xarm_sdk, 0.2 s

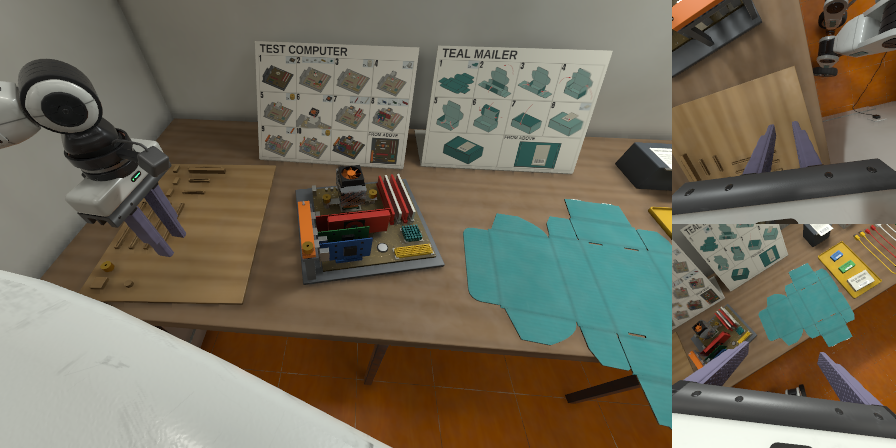R 369 -219 389, 42 3 -91, -34 -92 -19, 128. L 301 420 123, 1 0 -100, -98 -22 -1, 31. Base. Camera 140 31 529, 59 26 -77, 40 -92 0
right.set_servo_cartesian([368.6, -218.9, 389.1, -168.3, -22.3, -24.8])
right.set_gripper_position(850)
left.set_servo_cartesian([301.0, 419.7, 122.7, -179.6, -0.3, -77.3])
left.set_gripper_position(207)
base.move(0.0, 0.0, 0.0)

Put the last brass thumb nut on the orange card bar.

right.set_servo_cartesian([368.8, -218.9, 389.2, -168.4, -22.4, -24.8])
left.set_servo_cartesian([284.6, 462.7, 113.7, -180.1, -0.3, -54.3])
base.move(0.2, 0.0, 0.0)
